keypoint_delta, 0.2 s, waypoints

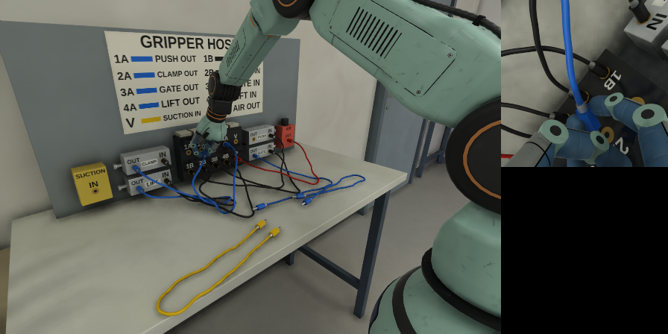R -156 290 830, -33 89 30, -65 -45 61, 20, tips 0 28 100, 12 7 145, -11 -3 140. Base. Camera 413, 0 37 93, 100 1 0

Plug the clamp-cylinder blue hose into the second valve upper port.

R492500508491494508509506491t500500500i484493491m515501493 B500500500
